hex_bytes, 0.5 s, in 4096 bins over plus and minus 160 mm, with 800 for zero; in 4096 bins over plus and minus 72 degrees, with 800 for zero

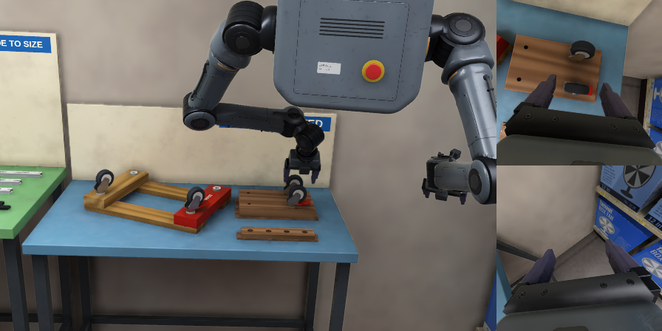R 638 602 1485, 39 65 65, 88 -4 -48, 94. L 201 620 1635, -4 84 54, 100 2 3, 83. Base. Camera 761, 2 34 94, 100 -5 0

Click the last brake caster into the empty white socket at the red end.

8008008008008008000006A57FAA2B7F97BF80D1D5800800800
